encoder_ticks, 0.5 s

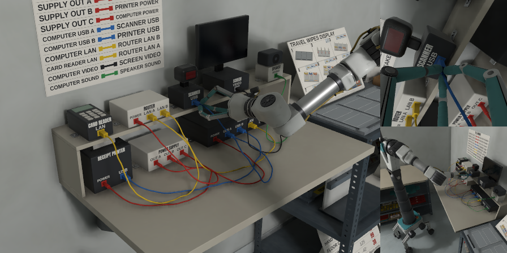R joints 27 69 -72 101 -37 -60 -54, 624 -481 1039, 89 -39 -24, -19 16 -97, 4, tips 0 -9 197, 4 4 197, -10 4 198. Torso joints 533. Base. Camera 125 842 1621, 35 -84 -42, -93 -38 -1
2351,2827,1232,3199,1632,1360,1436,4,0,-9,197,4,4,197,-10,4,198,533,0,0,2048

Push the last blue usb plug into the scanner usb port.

2359,2820,1236,3184,1636,1371,1433,0,0,-8,200,9,3,202,0,3,200,533,0,0,2048
